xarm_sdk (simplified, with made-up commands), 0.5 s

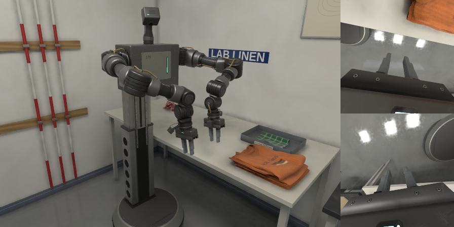R 527 -102 182, 17 4 -98, -98 -4 -17, 34. L 518 108 182, 18 -3 -98, 98 4 17, 33. Base. Camera 1266 -843 736, -73 61 -32, 64 77 1
right.set_servo_cartesian([526.6, -102.5, 182.0, -170.0, 1.9, -87.4])
right.set_gripper_position(261)
left.set_servo_cartesian([518.5, 107.5, 182.1, 170.0, 2.3, 91.8])
left.set_gripper_position(258)
base.move(0.0, 0.0, 0.0)

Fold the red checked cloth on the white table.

right.set_servo_cartesian([526.7, -102.6, 182.0, -170.0, 1.9, -87.4])
left.set_servo_cartesian([518.6, 107.4, 182.1, 170.0, 2.3, 91.8])
base.move(-8.5, 0.0, 0.0)
